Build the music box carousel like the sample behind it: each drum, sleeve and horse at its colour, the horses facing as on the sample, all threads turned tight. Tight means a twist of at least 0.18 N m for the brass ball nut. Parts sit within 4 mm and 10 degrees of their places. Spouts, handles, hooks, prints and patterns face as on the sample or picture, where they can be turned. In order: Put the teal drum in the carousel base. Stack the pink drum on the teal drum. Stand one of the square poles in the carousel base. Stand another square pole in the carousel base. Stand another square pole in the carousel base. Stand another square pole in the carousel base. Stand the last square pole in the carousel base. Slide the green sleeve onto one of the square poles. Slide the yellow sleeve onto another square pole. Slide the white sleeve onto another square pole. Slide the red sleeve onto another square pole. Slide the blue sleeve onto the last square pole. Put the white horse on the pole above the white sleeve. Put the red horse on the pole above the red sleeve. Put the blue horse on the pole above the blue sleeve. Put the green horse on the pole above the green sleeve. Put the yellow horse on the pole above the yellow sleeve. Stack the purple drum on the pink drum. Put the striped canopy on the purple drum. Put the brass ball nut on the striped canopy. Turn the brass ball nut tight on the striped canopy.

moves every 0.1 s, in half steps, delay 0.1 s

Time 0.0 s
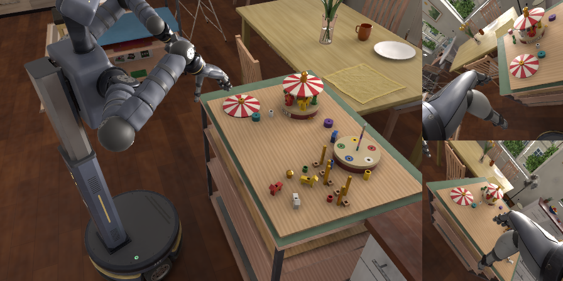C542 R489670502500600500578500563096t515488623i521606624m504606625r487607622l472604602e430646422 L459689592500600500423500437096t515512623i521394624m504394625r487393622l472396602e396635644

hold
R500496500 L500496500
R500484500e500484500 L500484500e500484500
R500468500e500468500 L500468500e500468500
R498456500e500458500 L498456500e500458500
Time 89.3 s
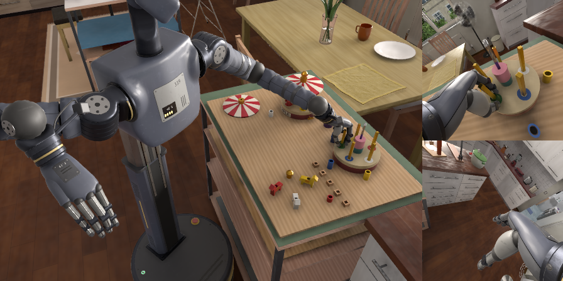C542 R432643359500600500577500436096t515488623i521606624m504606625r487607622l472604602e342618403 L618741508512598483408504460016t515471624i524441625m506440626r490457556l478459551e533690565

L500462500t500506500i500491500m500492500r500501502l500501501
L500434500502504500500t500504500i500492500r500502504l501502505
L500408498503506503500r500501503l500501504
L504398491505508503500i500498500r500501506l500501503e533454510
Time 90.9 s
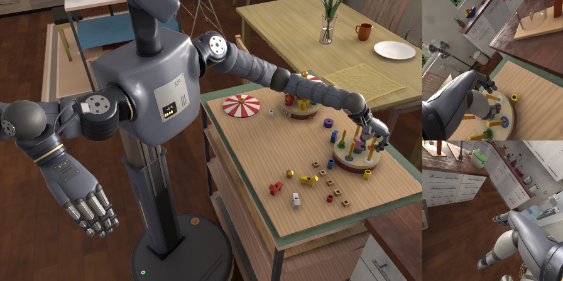C542 R432643359500600500577500436096t515488623i521606624m504606625r487607622l472604602e342618403 L633726476500600506400500503031t514477624i524431625m506430625r490460566l478461559e555686534

L506580485506512500500
L501558494504508499500
L500536500502504499500
L500516500
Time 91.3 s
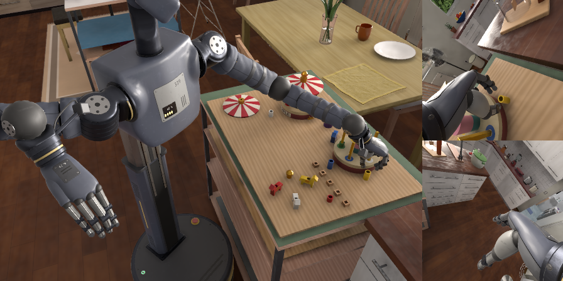C542 R432643359500600500577500436096t515488623i521606624m504606625r487607622l472604602e342618403 L634740473501599510401500511031t514477624i524431625m506430625r490460566l478461559e554688530

hold
hold
L500508502
L500516502500502500500
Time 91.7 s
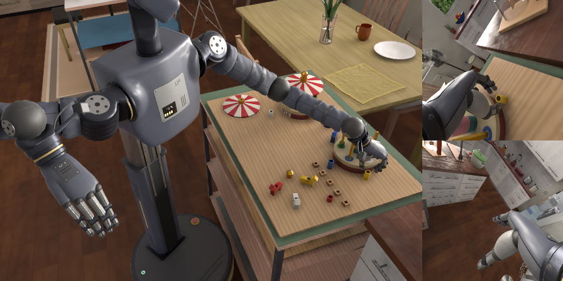C542 R432643359500600500577500436096t515488623i521606624m504606625r487607622l472604602e342618403 L634742473501599511401500511031t514477624i524431625m506430625r490460566l478461559e554689529

L500522500
L500522500
L500518500
L500512500
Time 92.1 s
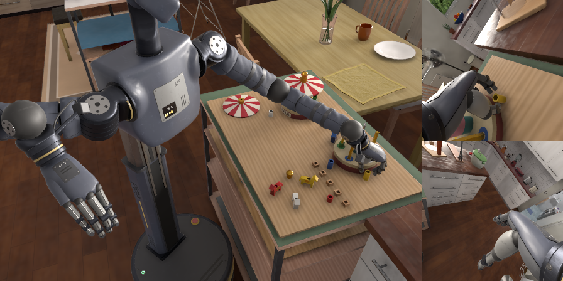C542 R432643359500600500577500436096t515488623i521606624m504606625r487607622l472604602e342618403 L634746473501599511401500512031t514477624i524431625m506430625r490460566l478461559e553690528

hold
L498502500
hold
hold
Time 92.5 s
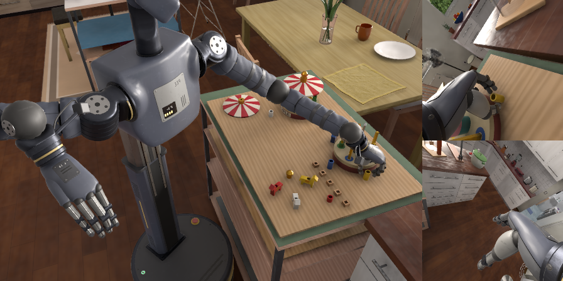C542 R432643359500600500577500436096t515488623i521606624m504606625r487607622l472604602e342618403 L634748473501599511401500512031t514477624i524431625m506430625r490460566l478461559e552690528

Lt501497500i500504500m500505500
L500502498t501496500i500505500
Li500505500m500505500
L500502500t500497501i500505500m500506500
Lt500497501i500505500m500505500
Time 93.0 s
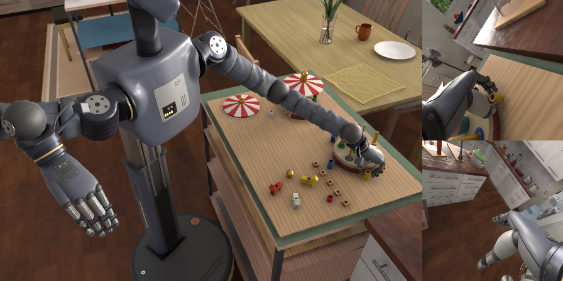C542 R432643359500600500577500436096t515488623i521606624m504606625r487607622l472604602e342618403 L634748472501599511401500512022t515473624i524436625m506436626r490460566l478461559e552691528

Lt500496500i500505500m500506500
Lt500494500i500505500m500503500
Lt500499499i500505500m500500499
L500498500t500497499i500501500m500503499
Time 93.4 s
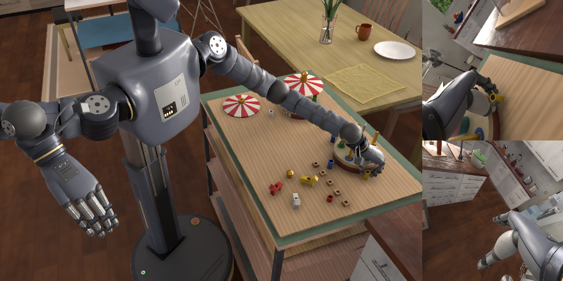C542 R432643359500600500577500436096t515488623i521606624m504606625r487607622l472604602e342618403 L634748473501599511401500512015t515471625i524441626m506440626r490460566l478461559e552691528

L500486500t500492498i499502499m500506498r500500499l501500499
L500468502t501489497i499503498r500500497l501500497e509488513
L501444502e514480520
L500422506r500500497l501500497
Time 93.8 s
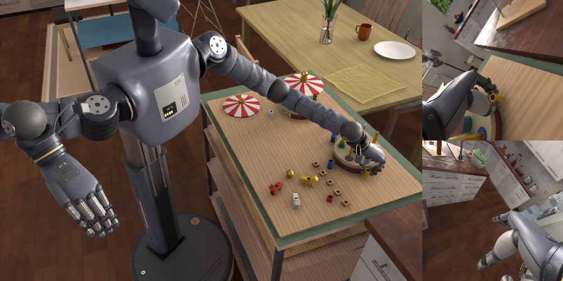C542 R432643359500600500577500436096t515488623i521606624m504606625r487607622l472604602e342618403 L634745473501599511401500512014t515470625i524442626m506441626r490460565l479461558e553690529

L500408510t500491498i499504499m500506497r500500497
L500402516t500490498m500507497r500500497l500500498
L500400525t500489497i499505498r500500497l500500498
L500402533t501487496i499505498m499507497r500500497l500500498
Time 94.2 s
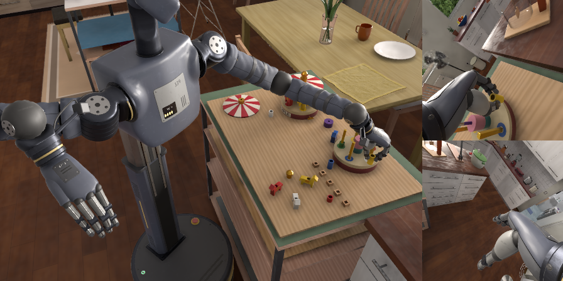C542 R432643359500600500577500436096t515488623i521606624m504606625r487607622l472604602e342618403 L634723475502599510401500512014t515470625i524442625m507441626r490460561l479461555e557682536

L501408544r500499497l500499498
L501412554
L500424566t500488497l500499499
L501438579r500499499l500499499
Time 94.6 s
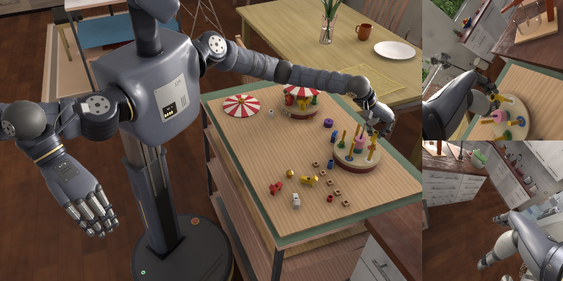C542 R432643359500600500577500436096t515488623i521606624m504606625r487607622l472604602e342618403 L634703486502599510401500512013t516469624i524442625m506441626r490459558l479460552e558675545

L500462591e484460572
L501488597e476460579
L502524591r499499499l500499499e469470575
L502554577
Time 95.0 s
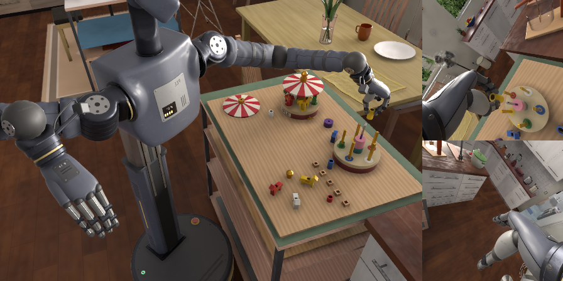C542 R432643359500600500577500436096t515488623i521606624m504606625r487607622l472604602e342618403 L634696503502599511401500512013t515469624i524442625m506441626r490459557l478459551e555668558

L501568552500498500500
L501568527
L500552510
L499532504
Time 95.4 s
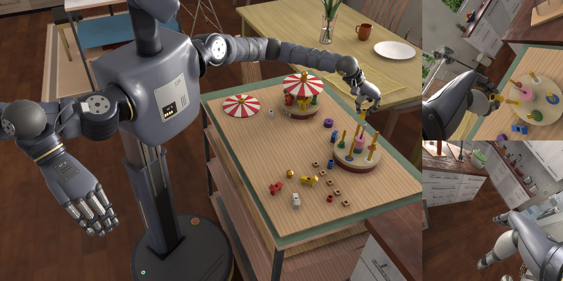C542 R432643359500600500577500436096t515488623i521606624m504606625r487607622l472604602e342618403 L635710515501599510401500512013t515469624i524442625m506441626r490458556l478458551e549667567

L500516502
hold
hold
hold
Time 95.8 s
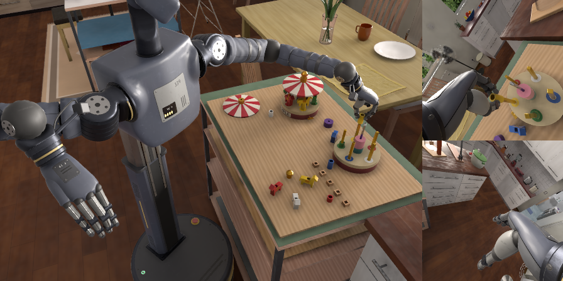C542 R432643359500600500577500436096t515488623i521606624m504606625r487607622l472604602e342618403 L635714516501599511401500512013t515469624i524442625m506441626r490458556l478458551e549668567

hold
L500504498
L500508498
L500510500
L500510500
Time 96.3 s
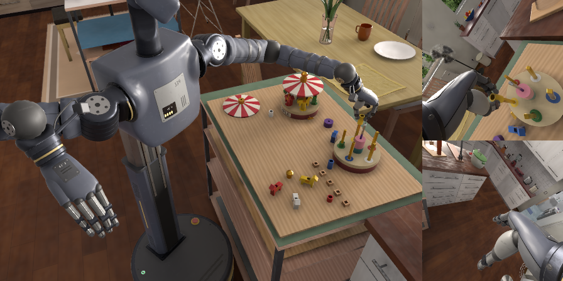C542 R432643359500600500577500436096t515488623i521606624m504606625r487607622l472604602e342618403 L635715516501599511401500512013t515469624i524442625m506441626r490458556l478458551e549669567

L500510500
L500510500
hold
hold
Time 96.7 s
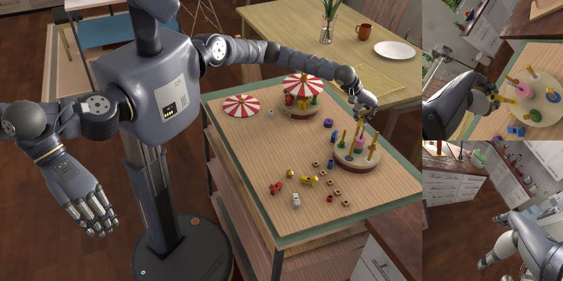C542 R432643359500600500577500436096t515488623i521606624m504606625r487607622l472604602e342618403 L635718516501599511401500512013t515469624i524442625m506441626r490458556l478458551e548670566

hold
L498516500
L498536500
L500556500
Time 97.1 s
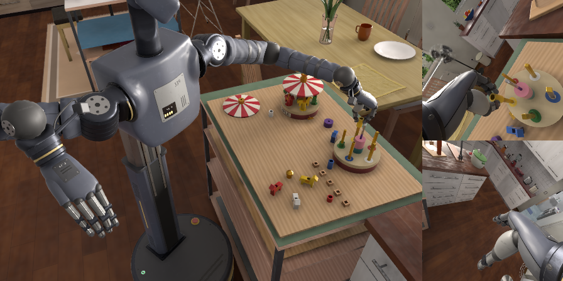C542 R432643359500600500577500436096t515488623i521606624m504606625r487607622l472604602e342618403 L634720516501599511401500512013t515469624i524442625m506441626r490458556l478458551e548670566

L502566500500500498500
L500562500
L500550502
L500536500
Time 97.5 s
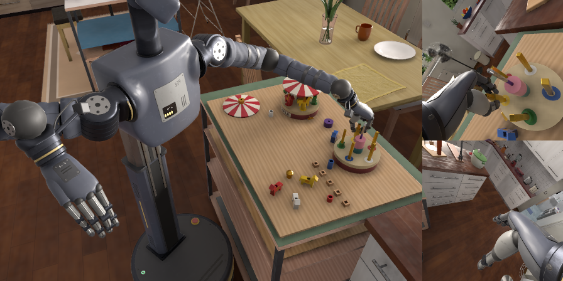C542 R432643359500600500577500436096t515488623i521606624m504606625r487607622l472604602e342618403 L635733516502599511401500512013t515469624i524442625m506441626r490458556l478458551e547676564

L500522498
L500510500
hold
hold
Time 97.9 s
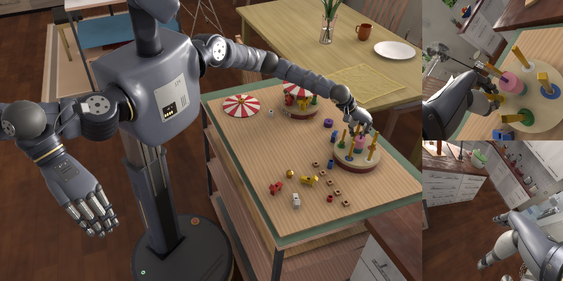C542 R432643359500600500577500436096t515488623i521606624m504606625r487607622l472604602e342618403 L635737516502599511401501512013t515469624i524442625m506441626r490458556l478458551e546679563

L500498500t500491498i499504499m500506498r500499500
Lt500497499i500501499m500502499
Lt500501500i500499500m500499500r500501500
L500494500t500502500i500498500m500498500r500501500
L500478500t500503500i500496500m500497500
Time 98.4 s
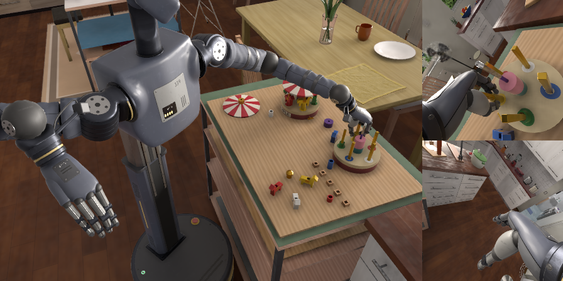C542 R432643359500600500577500436096t515488623i521606624m504606625r487607622l472604602e342618403 L635737516502599511401501512015t515471625i524441625m506440626r490458556l478458551e546679563

L500458502500502500500t500504500i500496500m500496500
L492432506500508500500t500510499i500487500m500487499r500500503l500502504
L483416512500516502500i500487500m500488499r500501504l500501503
L475432518500516502500t500505500r500501507l501502505
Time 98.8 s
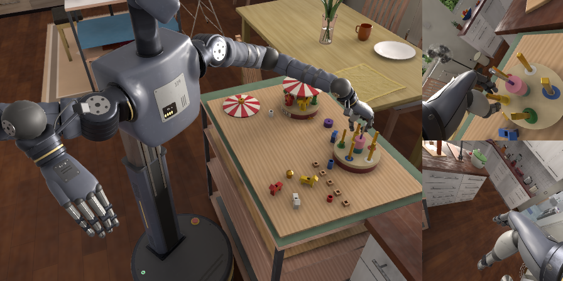C542 R432643359500600500577500436096t515488623i521606624m504606625r487607622l472604602e342618403 L634728516502599511401501514027t515476624i524434625m506433626r490459557l478459552e546674566

L472458522500512500500l500500503e489432545
L474472522500510500500r500500504l500500503e492416541
L476472523500510500500l500500502e502378532
L473474518500510500500r500500502e514330512
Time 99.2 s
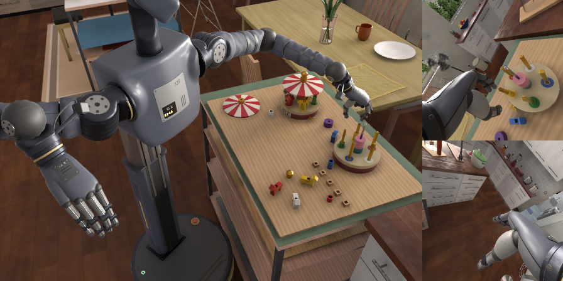C542 R432643359500600500577500436096t515488623i521606624m504606625r487607622l472604602e342618403 L628716521504599511403501525041t515481624i524425625m506425625r490460564l478460557e545650578

L467478518500510502500l501500501e517306480
L461480523500510502500l501500501e506340468
L462478530500510502500e488392481
L459480533500510500500l500501501e477426494
